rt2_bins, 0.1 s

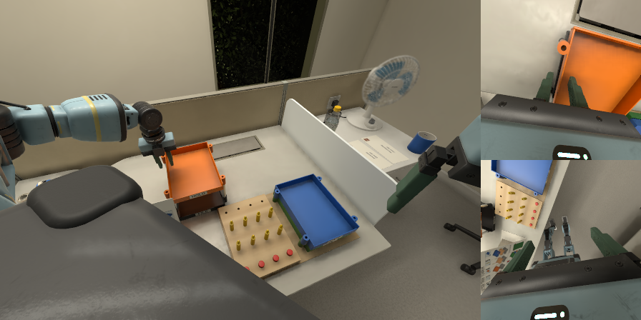R 347 -116 455, 0 0 -100, 0 -100 0, 110. L 400 551 158, 1 1 -100, 79 -61 0, 30. Base. Head 32 44. Camera 127 44 659, 61 38 -69, 53 -85 0

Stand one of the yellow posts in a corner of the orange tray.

0 128 128 128 128 128 128 0 129 123 142 128 128 128 186 128 128 128 128 128
